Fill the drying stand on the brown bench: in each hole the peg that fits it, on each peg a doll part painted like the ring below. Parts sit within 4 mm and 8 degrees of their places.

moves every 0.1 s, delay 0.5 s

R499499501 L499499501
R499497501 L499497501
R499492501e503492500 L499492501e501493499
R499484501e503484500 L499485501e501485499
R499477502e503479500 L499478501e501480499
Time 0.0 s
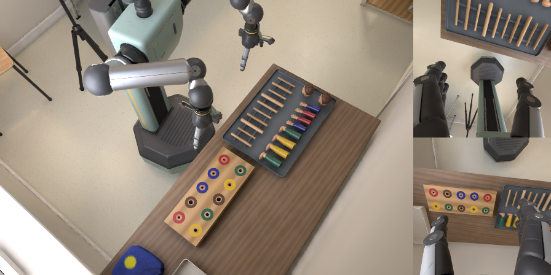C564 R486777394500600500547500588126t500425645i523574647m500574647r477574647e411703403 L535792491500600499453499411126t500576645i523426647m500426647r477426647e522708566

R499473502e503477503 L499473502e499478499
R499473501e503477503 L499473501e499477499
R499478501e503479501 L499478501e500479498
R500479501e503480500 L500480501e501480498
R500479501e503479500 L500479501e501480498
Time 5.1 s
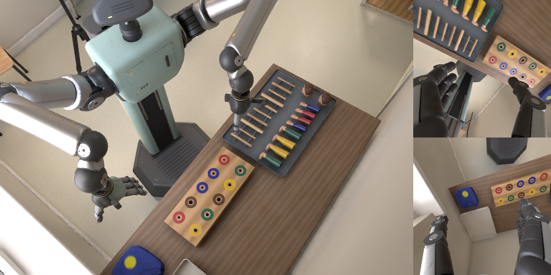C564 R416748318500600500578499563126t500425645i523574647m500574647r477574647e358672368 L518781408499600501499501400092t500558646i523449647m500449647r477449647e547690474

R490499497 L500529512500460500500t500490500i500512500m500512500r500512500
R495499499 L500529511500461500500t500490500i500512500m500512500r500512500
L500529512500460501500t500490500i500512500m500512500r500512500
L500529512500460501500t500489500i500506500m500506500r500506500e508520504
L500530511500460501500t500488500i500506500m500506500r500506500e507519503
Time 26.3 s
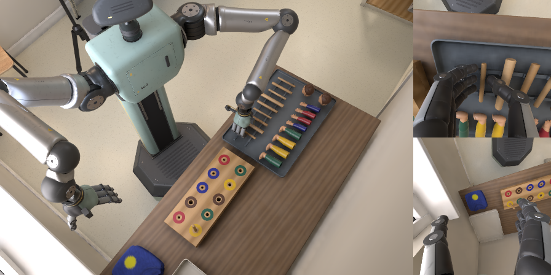C564 R402747315500600500578500563126t500425645i523574647m500574647r477574647e353671373 L527856432501600493562505578018t500518645i523483646m500483646r477483646e564743487

Lt500495500i500504500m500505500r500505500
Lt500495500i500504500
Lt500494500i500504500m500505500r500505500
Lt500494500i500504500m500505500r500505500
Lt500497500i500504500m500505500r500505500
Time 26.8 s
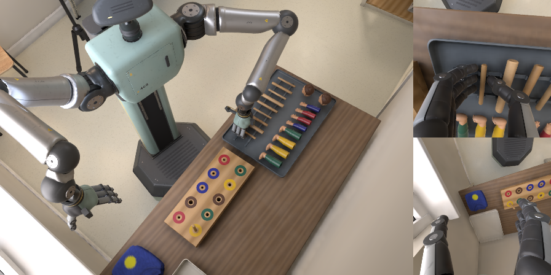C564 R402747315500600500578500563126t500425645i523574647m500574647r477574647e353671373 L527857432501600493562505579017t500518645i523484646m500483646r477484646e564744486

Lt500500499i500505500m500501500r500502500
Lt500494497i500501499m500502499r500501499
Lt500490496i500502499m500503498r500503498
Lt500486495i500503498m500505498r500505498
L499498501r500505498
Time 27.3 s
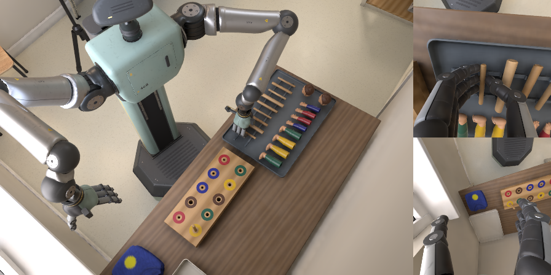C564 R402747315500600500578500563126t500425645i523574647m500574647r477574647e353671373 L527857432501600493562505579007t500514646i523489647m500490647r477490647e564744486

L499494501t500488495i500505498m500505498
L499490500
L499485501t500491496i500504498
L500487501t500493497m500504498r500504498
hold
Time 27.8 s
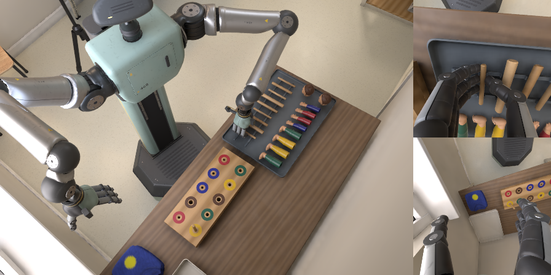C564 R402747315500600500578500563126t500425645i523574647m500574647r477574647e353671373 L527857432501600493562505579005t500513645i523489647m500490647r477490647e564744486

L500498501
Li500503499r500504499
hold
L497495498500499502500
L494487493499496507500
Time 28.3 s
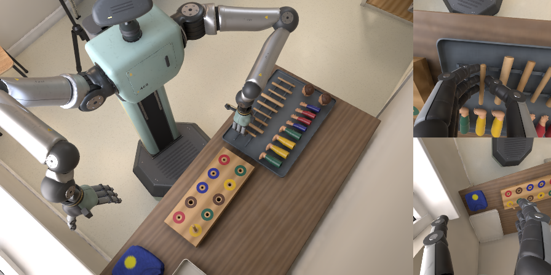C564 R402747315500600500578500563126t500425645i523574647m500574647r477574647e353671373 L527851432501600492561505579006t500513645i523489646m500489646r477490646e564741488

L490480485498492511500e501491504
L486477477498490514500e499492499
L482477471498489516500e501494496
L479480468498489517500e500499492
L479482467498489516500t500491497i500504499r500505498e501502490
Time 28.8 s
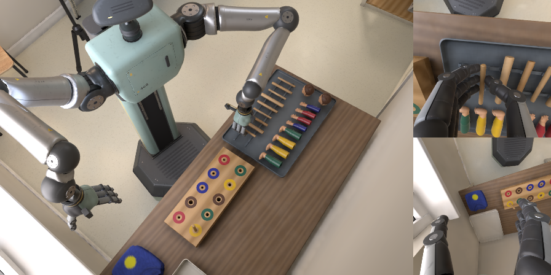C564 R402747314500600500578500563126t500425645i523574647m500574647r477574647e353671373 L525848430494600492558510581006t500513645i523489646m500489646r477490647e564740489

L478485467497489516500t500490496i500505498m500505498e500506491
L478488468497489516500t500489496m500506498r500506498e501508490
L477489467498489516500t500491496r500505498e498511489
L478490466497489516500t500490496r500506498e499514489
L477492466497488517500e499515488
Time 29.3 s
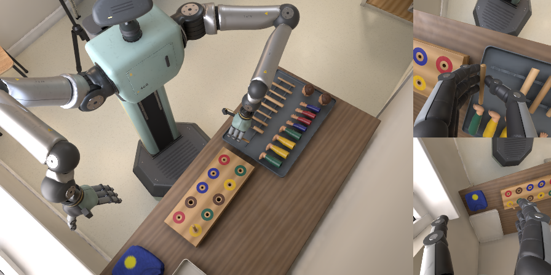C564 R402747314500600500578500563126t500425645i523574647m500574647r477574647e353671373 L513837413468594485534526590006t500513645i523489646m500489646r477490647e564738486

L477492467497489516500t500491496m500505498
L476494467497489516500t500490496m500506498
L477493466497488516500
L477495467497489516500
L477496466497489516500
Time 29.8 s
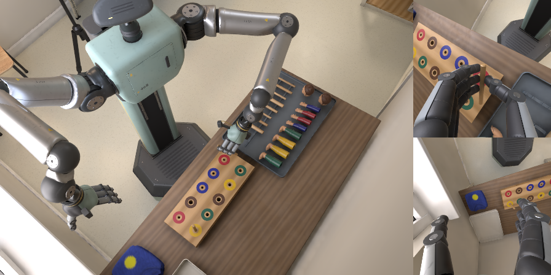C564 R402747314500600500578500563126t500425645i523574647m500574647r477574647e353671373 L502832396448581474508535593005t500512645i523489646m500489646r477490647e563743480

L476496466497489516500e492526486
L476496466497489516500e491525486
L475497466497488516500
L475499466498488516500
L476499466497488516500
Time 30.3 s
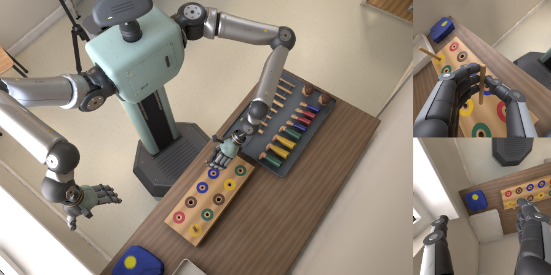C564 R402747315500600500578500563126t500425645i523574647m500574647r477574647e353671373 L488829377433562460478536591005t500512645i523489646m500490647r477490647e560756474

L475500466497488516500
L475501466497488516500e477535484
L476502467497489516500e474534483
L475504467497489516500e469536483
L476506469498488515500e466536484
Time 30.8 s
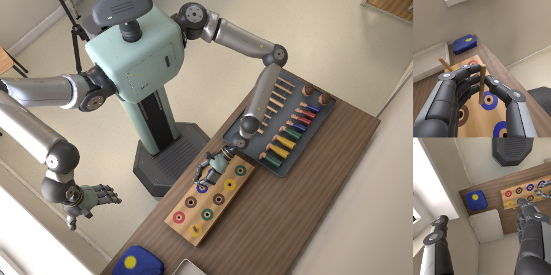C564 R402747314500600500578500563126t500425645i523574647m500574647r477574647e353671373 L474827358427539443450527582005t500512645i523489646m500490647r477490647e553772466

L479507473498489514500e466533487
L484507480498491511500e470527490
L489506487498493508500e477519494
L494504492499496505500t500492496m500505498
L496502497499498502500t500493497i500503499m500504498r500505498
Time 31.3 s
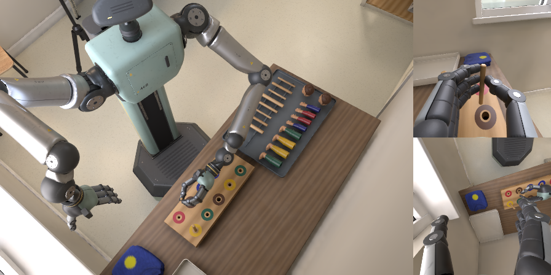C564 R402747314500600500578500563126t500425645i523574647m500574647r477574647e353671373 L459829338434514426427509568005t500512645i523489646m500490647r477490647e538790458

hold
L499500501r500504498
L500499501500500500500
hold
hold
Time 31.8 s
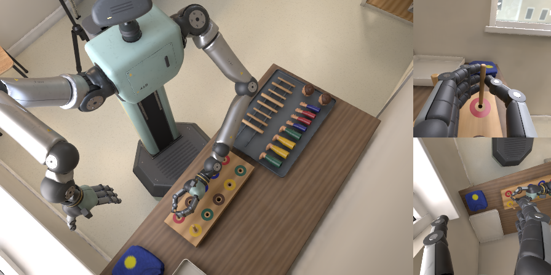C564 R402747314500600500578500563126t500425645i523574647m500574647r477574647e353671373 L454832332439505421421502561006t500513645i523489646m500490646r477490647e528799455

hold
hold
L501499502
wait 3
L500500501
L501502501
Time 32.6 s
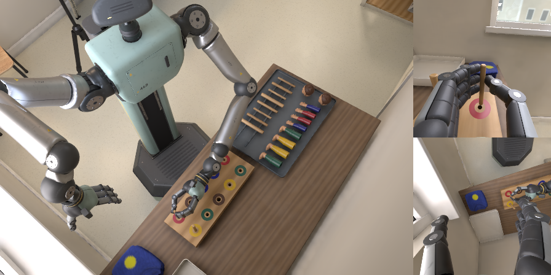C564 R402747314500600500578500563126t500425645i523574647m500574647r477574647e353671373 L454832332439505421421502561006t500513645i523489646m500489646r477490646e527800455

L501504501
L501505502
L501505502
L500503501
L500501501
L500501501
L500502502
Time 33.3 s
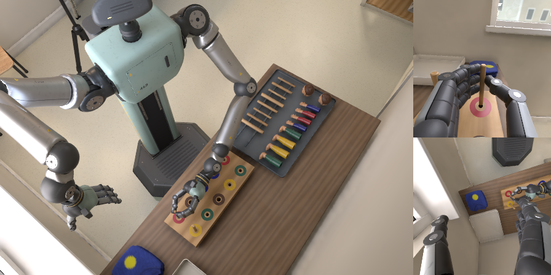C564 R402747314500600500578500563126t500425645i523574647m500574647r477574647e353671373 L455833332439505421421502561006t500513645i523489646m500489646r477490646e527800455

L500501502
L500501502
L500503501
L500504501
L500504501
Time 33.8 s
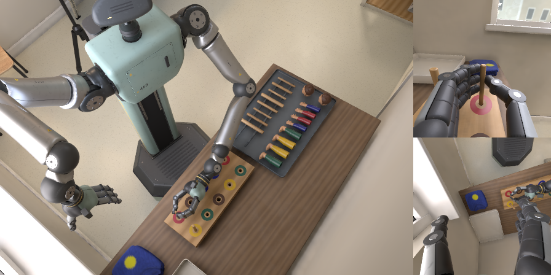C564 R402747314500600500578500563126t500425645i523574647m500574647r477574647e353671373 L455835332439505421421502561006t500513645i523489646m500489646r477490646e526801455

L500504501
L500505501
L500505501
L500504502
L500504502
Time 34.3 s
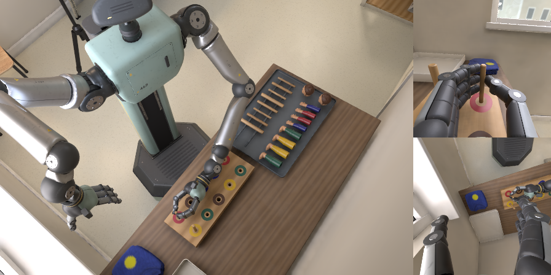C564 R402747314500600500578500563126t500425645i523574647m500574647r477574647e353671373 L455837332439505421421502561006t500513645i523489646m500489646r477490646e525801455

L500505501
L500505501
hold
hold
Lt500495498m500503499r500503499
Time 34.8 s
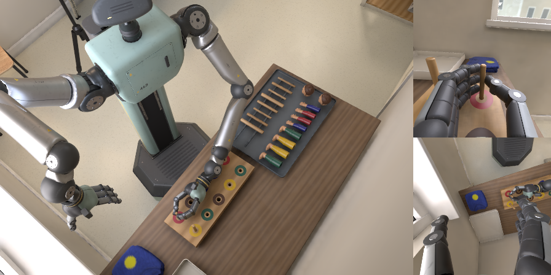C564 R402747314500600500578500563126t500425645i523574647m500574647r477574647e353671373 L455840332439505421421502561006t500513645i523489646m500489646r477490646e523803455

Lt500498500i500501500m500501500r500501500
Lt500501500i500499500m500499500r500499500
hold
Lt500501500i500499500m500499500r500499500
Li500499500m500499500r500499500
L500499501t500503500i500497500m500497500r500497500
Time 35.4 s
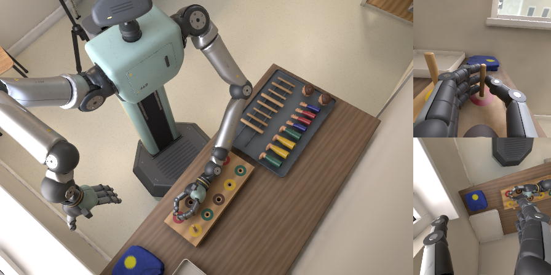C564 R402747314500600500578500563126t500425645i523574647m500574647r477574647e353671373 L455842332439505421421502561006t500513645i523489646m500489646r477490646e523803455

Lt500505500i500496500m500496500r500496500
Lt500504500r500496500
Lt500502499
Lr500498500
Lm500499500
L500499502t500501500i500499500m500498500r500498500
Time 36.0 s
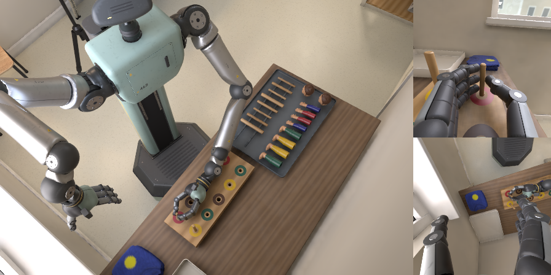C564 R402747314500600500578500563126t500425645i523574647m500574647r477574647e353671373 L455842332439505421421502561011t500515646i523486647m500487647r477487647e523803455

L503499506500501499500t500505500i500495500m500495500r500495500
L508498511500502498500t500508500i500492500m500492500r500492500
L515497517501504493500t500511500i500490500m500490500r500490500
L520495522501507489500t500508500i500492500m500492500r500492500e531476507
L526494525501509486500
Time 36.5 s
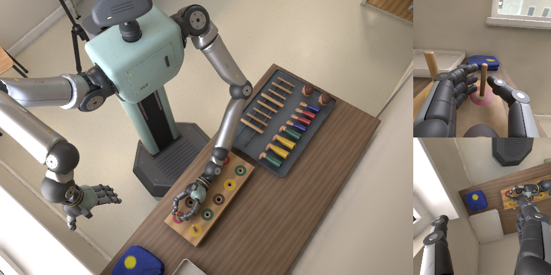C564 R402747314500600500578500563126t500425645i523574647m500574647r477574647e353671373 L455842332439505421421502561017t500518645i523483647m500484647r477484647e523803455

L531494528502510485500
L533494528502511484500
L533494527502511484500
L535494526502511484500e527460505
L535495527503512484500
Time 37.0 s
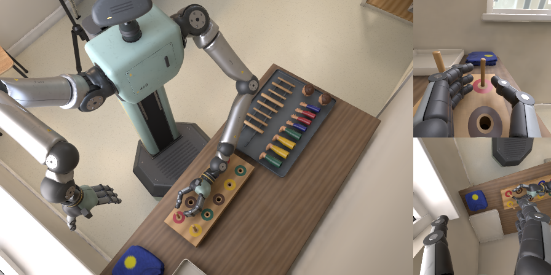C564 R402747314500600500578500563126t500425645i523574647m500574647r477574647e353671373 L462841340434514426427511567037t500528645i523473647m500474647r477474647e536794459

L536494526503511484500
L536495525502511484500
L535496524502511484500
L536497524502511483500e510465500
L536497524502511483500e509464498
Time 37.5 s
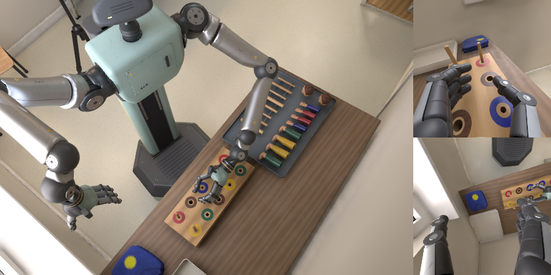C564 R402747314500600500578500563126t500425645i523574647m500574647r477574647e353671373 L483839355429539442450529581039t500529645i523472647m500472647r477472647e552774464

L536498524503511484500
L536499524503511484500
L536498523502511484500
L536499524502511483500
L536500524503511483500e502473496
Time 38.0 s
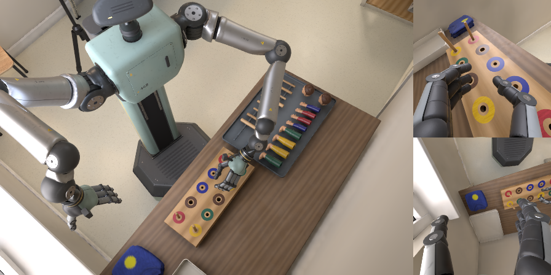C564 R402747314500600500578500563126t500425645i523574647m500574647r477574647e353671373 L501837366433559455474538589039t500529645i523472647m500472647r477472647e559755467

L535501523503511484500e499474495
L535502522502510484500
L535503523502510483500
L535503523503511483500
L534504522503511484500e501494502
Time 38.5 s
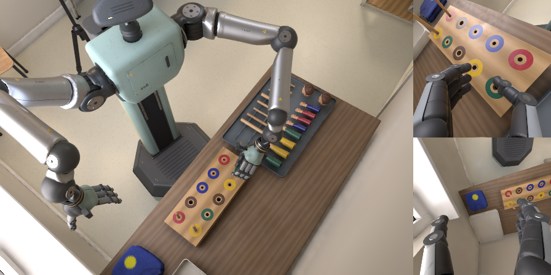C564 R402747315500600500578500563126t500425645i523574647m500574647r477574647e353671373 L523838380449581471507538592039t500529645i523472647m500472647r477472647e561741469

L534505522502510484500e502501507
L534508524502510484500e502502508
L533509523502510484500e501499505
L529509520502509485500e501504505
L525509517502509486500e501506504
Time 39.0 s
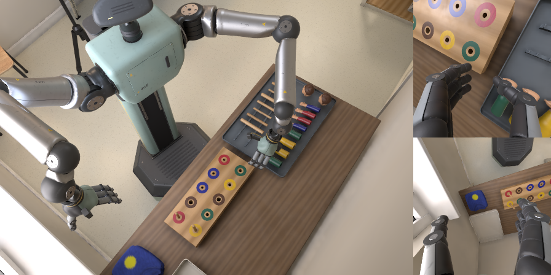C564 R402747315500600500578500563126t500425645i523574647m500574647r477574647e353671373 L544840391471594482536528589039t500529645i523472647m500472647r477472647e561732470

L518509513502507489500e501504502
L511506509501504493500
L506504506500502496500
L503502504
hold
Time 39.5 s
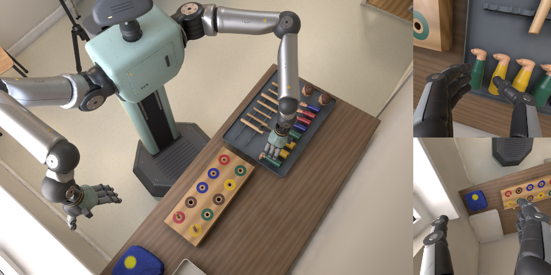C564 R402747315500600500578500563126t500425645i523574647m500574647r477574647e352671373 L560844401494599487556514582039t500529645i523472647m500472647r477472647e562734475

hold
hold
hold
L499500500
L498500500
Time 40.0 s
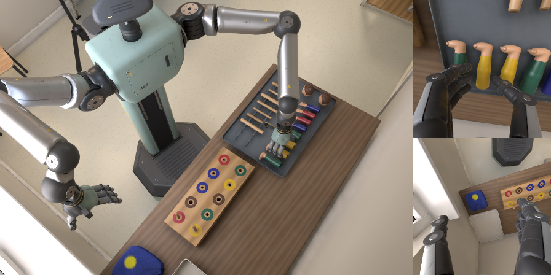C564 R402747315500600500578500563126t500425645i523574647m500574647r477574647e352671373 L565847404503599488561508579039t500529645i523472647m500472647r477472647e562734476

hold
L499499500
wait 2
L502502499501500499500
L505506498
L505508498502499499500
L503509498
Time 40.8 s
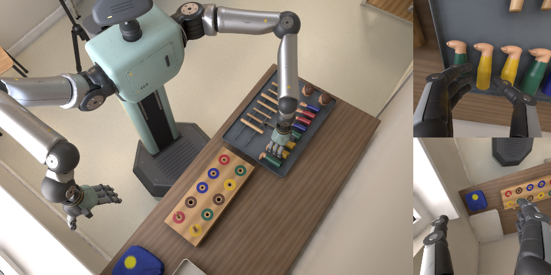C564 R402747315500600500578500563126t500425645i523574647m500574647r477574647e352671373 L565847404503599488561508579039t500529645i523472647m500472647r477472647e562734475

L501512499
L500513501
L500510501
L499506501
hold
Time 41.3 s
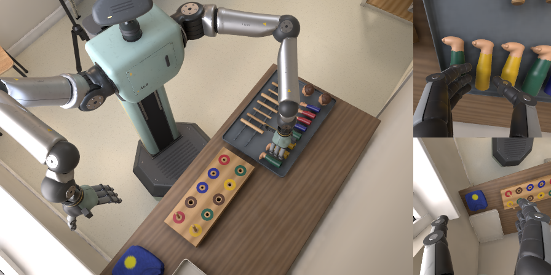C564 R402747314500600500578500563126t500425645i523574647m500574647r477574647e352671373 L567851403504599490561505579039t500529645i523472647m500472647r477472647e562736471

L500500501
Lt500498500i500502500m500502500r500502500
Lt500495500i500505500m500505500r500505500
hold
Lt500495500i500505500m500505500r500505500
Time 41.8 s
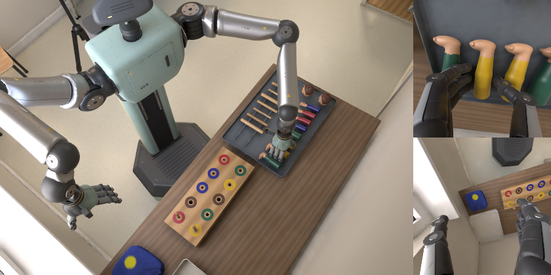C564 R402747315500600500578500563126t500425645i523574647m500574647r477574647e352671373 L567856403504599490561505579039t500529645i523472647m500472647r477472647e561739470

Lt500495500i500505500m500505500r500505500
Lt500499500i500505500m500505500r500505500
Li500505500m500500499r500500499
Li500505500r500499500
Lt500495498i500501499m500502499r500503499
Lt500490497i500502499m500506499r500507499
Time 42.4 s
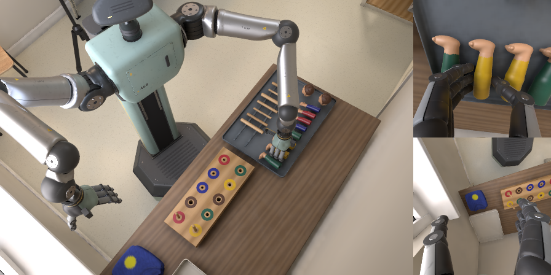C564 R402747315500600500578500563126t500425645i523574647m500574647r477574647e352671373 L567856403504599490561505579030t500525645i523478647m500477647r477477647e561739470

Lt500485495i500505498m500509499r500509498
Lt500485495i500507498m500508498
L499498501
L499496501
L500492501m500508498
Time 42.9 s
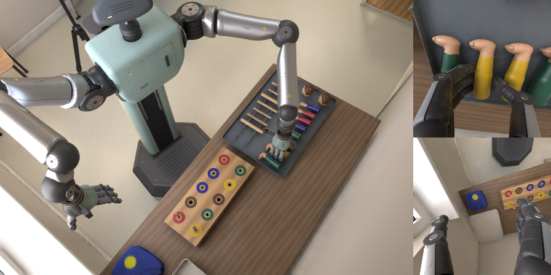C564 R402747315500600500578500563126t500425645i523574647m500574647r477574647e352671373 L567856403504599490561505579028t500525645i523480647m500479646r477478647e561739470

L500487501
L499485501
L499489500
hold
hold
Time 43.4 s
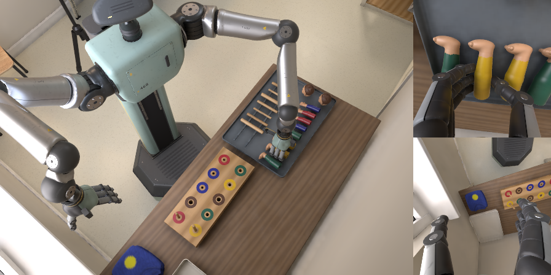C564 R402747314500600500578500563126t500425645i523574647m500574647r477574647e352671373 L567855403504599490561505579027t500524644i523481647m500479646r477479647e561739471

hold
L494493496499497504500
L488486489499494509500
L481481483498492513500
L476481478498491515500
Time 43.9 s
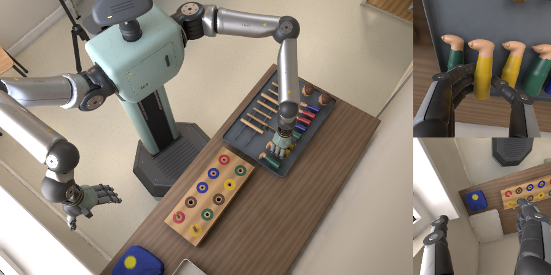C564 R402747315500600500578500563126t500425645i523574647m500574647r477574647e352671373 L567850403504599490561505579027t500524644i523481647m500479647r477479647e562736472

L473482476498490516500
L473483474498490516500
L473485475498491516500
L473487476497491515500
L472487475497490516500
